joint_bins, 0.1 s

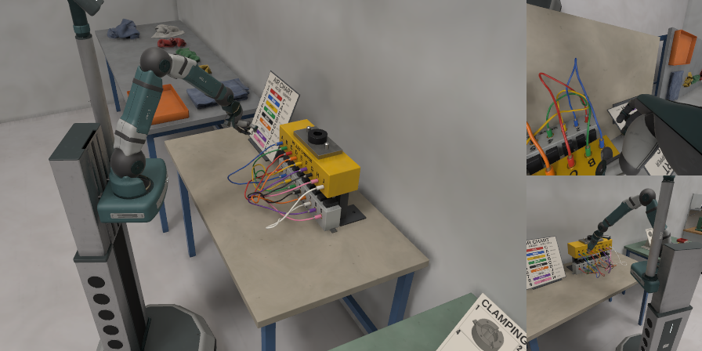R joints -47 23 110 13 -100, 474 397 1116, 80 -1 -60, -43 69 -58, 32, tips 16 15 109, 16 79 109, 6 43 74. Torso joints 749. Base. Camera 516 -1315 2060, 0 83 -56, 100 0 -1

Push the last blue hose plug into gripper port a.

128 118 137 130 128 86 128 128 128 128 128 128 128 128 128 128 128 128 128
